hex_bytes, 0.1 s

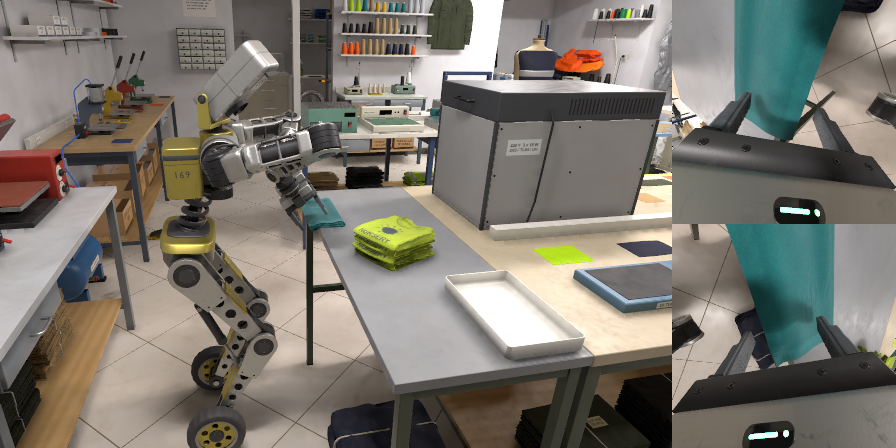R -67 580 1468, 55 83 12, 81 -56 18, 87. L -98 580 1610, 55 83 13, -81 56 -18, 87. Base. Camera 1457, 1 38 93, 100 -2 0

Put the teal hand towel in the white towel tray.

7FC80C81D73C7F87FA41F7FC7FA8188CE80A7F442A800800800
